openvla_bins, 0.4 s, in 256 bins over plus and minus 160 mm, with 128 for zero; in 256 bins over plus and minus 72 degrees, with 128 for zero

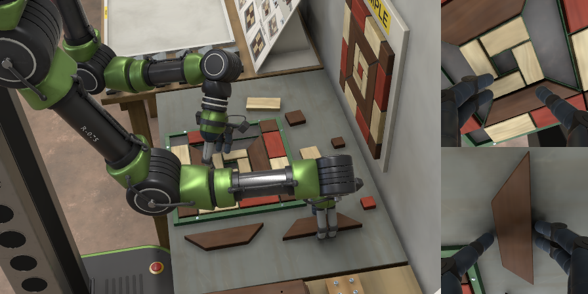R 222 166 1374, 7 72 70, 15 68 -72, 53, tips 0 -36 146, 12 34 147, -12 34 146. L -7 25 1500, 7 72 69, -37 66 -65, 54, tips 0 36 146, 12 -35 146, -12 -35 146. Base. Camera 1107, -8 -72 -69

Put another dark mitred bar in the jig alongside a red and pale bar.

128 128 128 128 128 128 75 128 132 128 128 124 128 128 124 128 128 128 128 128 128 128 112 128 128 128 128 128 128 128 128 128 128 128 128
